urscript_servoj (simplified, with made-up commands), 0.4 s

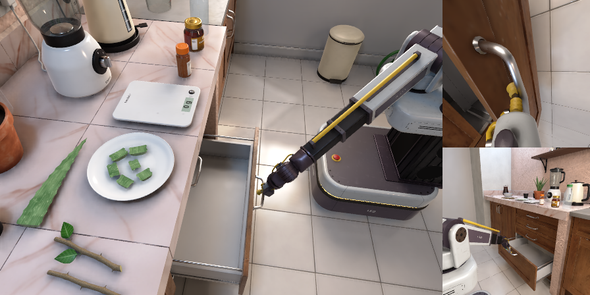R joints -40 62 96 110 -25 -43 -34, 603 387 360, 45 0 -89, -89 0 -45, 40. Torso joints 357. Camera 694 1049 1424, 8 -64 -77, -99 -14 2
servoj([-0.6940, 1.0784, 0.096, 0.110, -0.4394, -0.7541, -0.5984])
rq_move(0)
set_torso([0.357])

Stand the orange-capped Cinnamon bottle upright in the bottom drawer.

servoj([-0.6819, 1.1224, 0.093, 0.107, -0.4158, -0.7886, -0.6392])
